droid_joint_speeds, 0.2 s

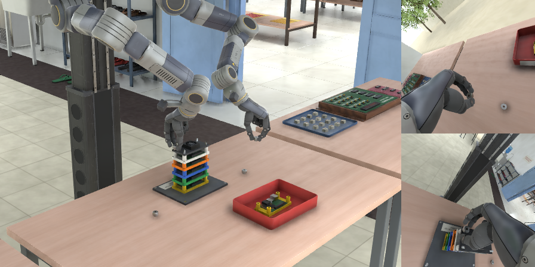R joints 11 89 -129 74 -40 68 55, 368 -52 962, 1 0 -100, -96 28 -1, 23, tips 15 28 125, 24 65 125, 6 65 125, -10 40 66, -21 39 59. L joints 59 63 -122 103 17 -80 113, 435 268 918, 0 0 -100, -72 -69 0, 10, tips 15 -35 124, 24 -58 125, 6 -60 125, -10 -43 56, -22 -42 51. Torso joints 732. Base. Camera 1613 -1261 1686, -64 68 -37, 72 69 1

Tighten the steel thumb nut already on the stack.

[-0.66, -0.10, 0.08, -0.36, -0.68, 0.91, -1.21, 0.76, 0.000, 0.000, 0.000, 0.000, 0.000, 0.000, 0.000, 0.000, 0.000, 0.000, 0.000, 0.000, 0.000, 0.000, 0.000, 0.00, 0.00, 0.00, 0.00, 0.00, 0.00, 0.00, 1.00, 0.000, 0.000, 0.000, 0.000, 0.000, 0.000, 0.000, 0.000, 0.000, 0.000, 0.000, 0.000, 0.000, 0.000, 0.000, 0.001, 0.000, 0.000, 0.00]
